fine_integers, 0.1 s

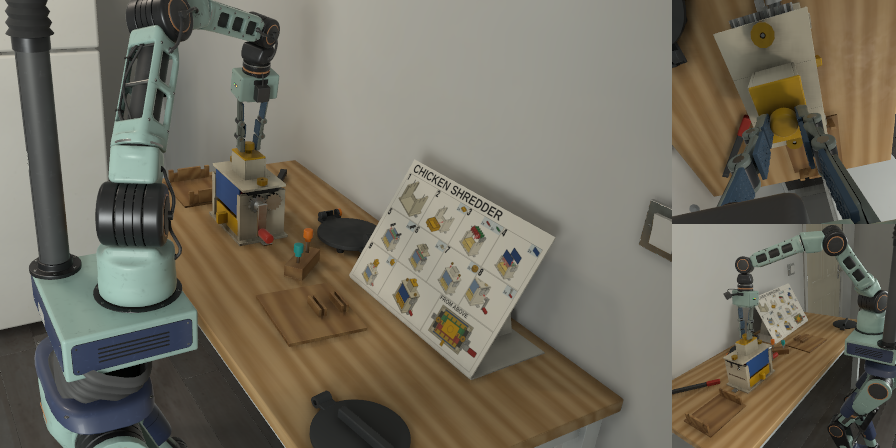R 438 441 227, 0 18 -98, -100 -1 0, 28. Base. Camera -274 -1111 827, 48 76 -43, 86 -50 7
43799,44091,22709,-21336,21218,1878,2830,0,0,0

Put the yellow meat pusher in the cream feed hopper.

43808,44017,22707,-21334,21231,1885,4376,-2,3,0
